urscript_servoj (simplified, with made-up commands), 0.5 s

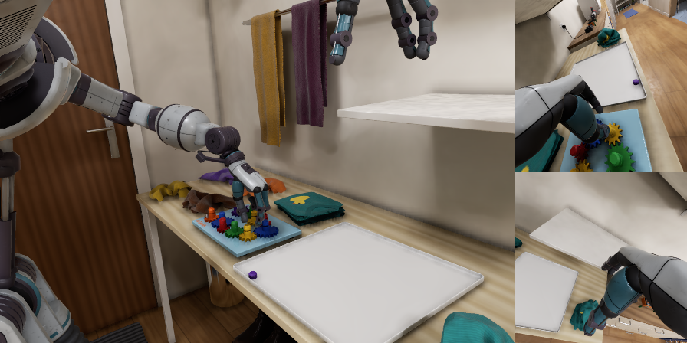R joints 127 77 -93 124 80 -80 48, 566 -352 525, 0 0 -100, 100 0 0, 119, tips 21 -14 152, 30 130 154, 6 130 155. L joints 65 61 -81 118 70 -42 -3, 516 145 91, -7 -4 -100, -51 86 0, 16, tips 21 -33 153, 23 -84 155, 8 -54 92. Torso joints 550. Camera 165 -845 518, 35 90 -26, 92 -38 -8
right: servoj([2.2115, 1.3501, -1.6194, 2.1664, 1.3972, -1.3963, 0.8324])
right: rq_move(0)
right: set_thumb([0.021, -0.014, 0.152])
right: set_index([0.030, 0.130, 0.154])
right: set_middle([0.006, 0.130, 0.155])
left: servoj([1.1393, 1.0632, -1.4123, 2.0584, 1.2293, -0.7251, -0.0524])
left: rq_move(221)
left: set_thumb([0.021, -0.033, 0.153])
left: set_index([0.023, -0.084, 0.155])
left: set_middle([0.008, -0.054, 0.092])
set_torso([0.550])

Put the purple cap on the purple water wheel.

right: servoj([2.2129, 1.3511, -1.6181, 2.1671, 1.3979, -1.3964, 0.8324])
left: servoj([1.1314, 0.8586, -1.4735, 2.0784, 1.1158, -0.7866, -0.0300])
left: rq_move(220)
left: set_thumb([0.021, -0.032, 0.153])
left: set_index([0.022, -0.084, 0.155])
left: set_middle([0.009, -0.055, 0.092])
